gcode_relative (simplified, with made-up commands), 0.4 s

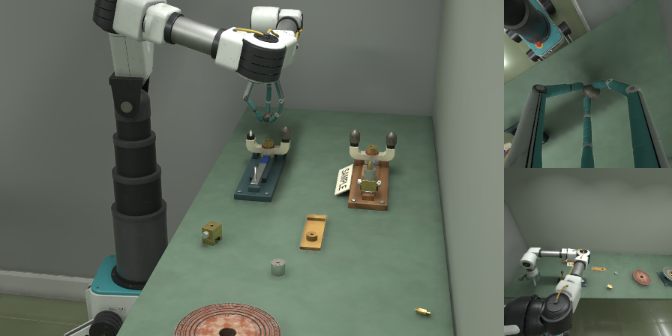R 377 68 52, 1 15 -99, 92 39 7, 22, tips 0 -16 198, 16 8 199, -16 8 199. Base. Camera 482 -2003 795, -7 91 -40, 100 7 -1

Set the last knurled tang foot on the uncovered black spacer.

G91 G1 X-11.1 Y-69.6 Z38.6 A17.7 B19.3 C-33.4 S7.3
M100 (base) 0.1 -0.5 0.0
